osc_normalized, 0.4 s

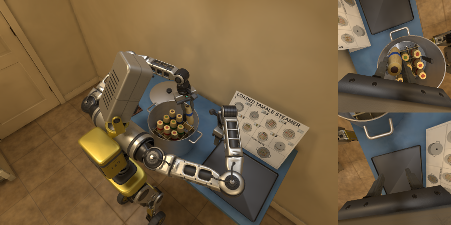R 376 -339 254, 0 0 -100, 100 0 0, 58. L 393 -122 297, 1 -27 -96, -86 49 -14, 36. Base. Camera -181 -513 1109, 47 43 -77, 66 -75 -2

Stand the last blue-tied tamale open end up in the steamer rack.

[0.000, -0.002, -0.002, 0.000, 0.000, 0.000, -0.05, 0.068, 0.074, -0.037, 0.338, 0.111, 0.667, 0.42, 0.000, 0.000, 0.000]
